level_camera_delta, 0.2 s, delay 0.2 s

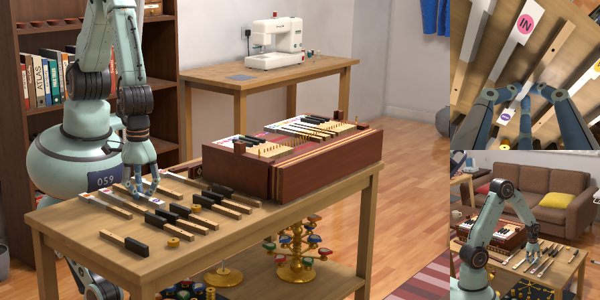R -228 585 1491, 0 100 0, 69 0 73, 14, tips 0 -14 147, 12 9 147, -13 9 147. Base. Camera 602, 0 30 95, 100 1 0

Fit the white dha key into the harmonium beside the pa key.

R500485500500501500486t500517490i494487494m506487494 B500500500
